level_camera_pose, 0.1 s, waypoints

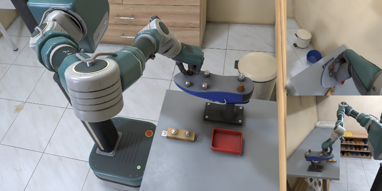R 52 692 626, -1 100 0, 99 1 17, 11, tips 16 29 124, 15 64 126, 7 45 63, -10 43 56, -22 42 51. Base. Camera 896, -12 78 61, 99 16 0
R513673407499600500599501517011t500500500i500500500m500500500r500500500l500500500 B500500500

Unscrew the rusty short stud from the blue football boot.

R513673406500600500599500487016t499497500i500503500m500501504r500499502l501497503 B499500500
